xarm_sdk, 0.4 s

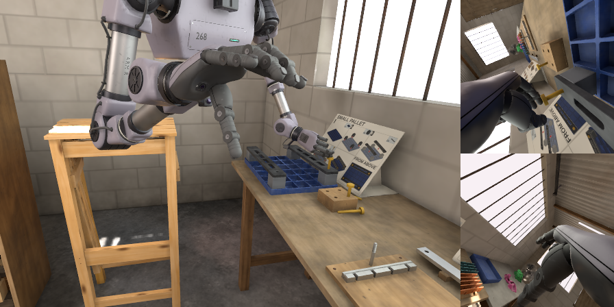R 485 -288 425, 83 -5 -56, 56 16 81, 96, tips 15 -12 123, 26 105 124, 5 106 125, -16 106 122, -40 102 103. L 214 507 154, 67 67 -31, -70 72 5, 20, tips 15 -29 125, 22 -65 126, 5 -65 126, -11 -40 66, -27 -38 59. Base. Camera 690 -540 482, -68 67 -31, 69 72 3
right.set_servo_cartesian([484.7, -288.0, 424.7, 124.6, 9.4, 92.6])
right.set_gripper_position(850)
right.move_thumb(15.0, -12.0, 123.1)
right.move_index(25.9, 105.5, 124.4)
right.move_middle(5.0, 106.3, 125.3)
right.move_ring(-16.1, 106.2, 121.7)
right.move_little(-39.7, 102.1, 103.2)
left.set_servo_cartesian([213.7, 507.3, 154.0, 170.2, 71.8, -145.2])
left.set_gripper_position(181)
left.move_thumb(15.0, -29.3, 124.8)
left.move_index(22.1, -65.0, 125.7)
left.move_middle(5.0, -64.5, 125.5)
left.move_ring(-11.3, -39.7, 65.6)
left.move_little(-27.1, -37.8, 59.1)
base.move(0.0, 0.0, 0.0)

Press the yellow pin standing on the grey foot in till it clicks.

right.set_servo_cartesian([484.5, -288.6, 424.9, 124.6, 9.5, 92.6])
right.move_thumb(15.0, -11.9, 123.1)
right.move_index(25.9, 105.4, 124.4)
right.move_middle(5.0, 106.2, 125.3)
right.move_ring(-16.1, 106.2, 121.8)
right.move_little(-39.7, 102.0, 103.2)
left.set_servo_cartesian([213.3, 506.8, 118.3, 170.1, 71.8, -145.1])
left.set_gripper_position(185)
left.move_thumb(15.1, -29.1, 124.8)
left.move_index(22.5, -65.2, 125.8)
left.move_middle(5.0, -64.3, 125.5)
left.move_ring(-11.5, -39.7, 65.7)
left.move_little(-27.4, -37.7, 58.8)
base.move(-0.1, 0.0, 0.0)
